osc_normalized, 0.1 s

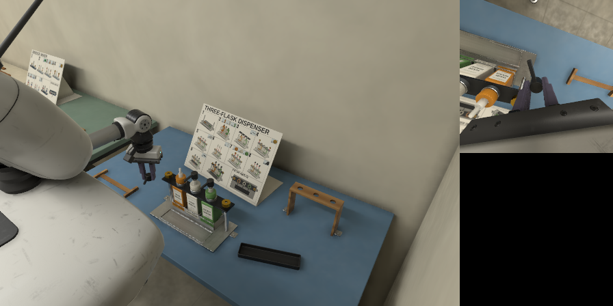R 611 341 161, -1 1 -100, -51 86 1, 23. Base. Camera 72 -424 852, 67 49 -56, 59 -81 -1

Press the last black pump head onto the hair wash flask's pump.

[0.067, -0.091, 0.066, 0.010, -0.004, -0.140, 1.00, 0.000, 0.000, 0.000]
